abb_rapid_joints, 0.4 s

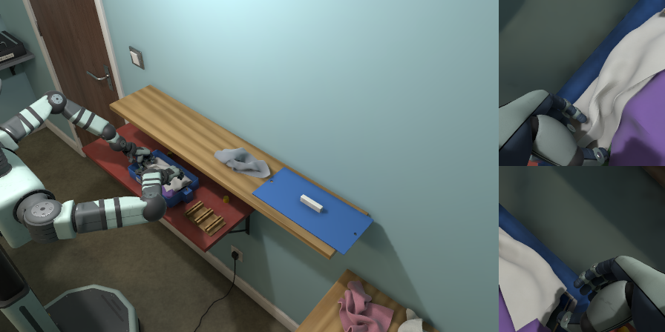R joints 84 34 74 97 26 41 -49, 596 -75 901, 23 21 -95, 97 6 25, 34, tips 13 16 104, 18 62 105, 4 63 106, -11 63 102. L joints 101 19 39 85 26 19 -22, 600 133 844, 0 -9 -100, -100 0 0, 26, tips 13 -13 105, 13 -66 105, 5 -36 62, -8 -34 55. Torso joints 771. Base. Camera -49 -1132 2116, 53 50 -69, 69 -72 1
T_ROB_R: MoveAbsJ [84.4,34.2,73.6,97.4,26.0,41.2,-48.9], vmax, fine, tool0;
T_ROB_R: g_MoveTo 34.2;
T_ROB_R: Set_thumb [12.9,15.8,104.3];
T_ROB_R: Set_index [17.8,62.2,105.3];
T_ROB_R: Set_middle [3.7,62.9,105.7];
T_ROB_R: Set_ring [-10.7,63.0,102.3];
T_ROB_L: MoveAbsJ [101.0,18.8,39.4,84.9,25.6,18.8,-21.6], vmax, fine, tool0;
T_ROB_L: g_MoveTo 25.7;
T_ROB_L: Set_thumb [12.9,-12.7,104.6];
T_ROB_L: Set_index [12.8,-65.6,105.1];
T_ROB_L: Set_middle [5.5,-36.5,62.4];
T_ROB_L: Set_ring [-8.3,-33.9,55.4];
Set_torso [770.9];
Set_base [0.0,0.0,0.0];

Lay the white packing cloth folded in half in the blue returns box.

T_ROB_R: g_MoveTo 34.0;
T_ROB_R: Set_thumb [12.8,15.6,104.4];
T_ROB_R: Set_index [17.5,63.0,105.2];
T_ROB_R: Set_middle [3.7,62.8,105.7];
T_ROB_R: Set_ring [-10.6,63.1,102.3];
T_ROB_L: MoveAbsJ [102.1,19.0,39.7,86.0,26.4,18.8,-21.1], vmax, fine, tool0;
T_ROB_L: g_MoveTo 25.6;
T_ROB_L: Set_thumb [12.8,-12.4,104.5];
T_ROB_L: Set_index [12.6,-66.1,105.2];
T_ROB_L: Set_middle [5.5,-36.5,61.9];
T_ROB_L: Set_ring [-8.4,-33.9,55.5];
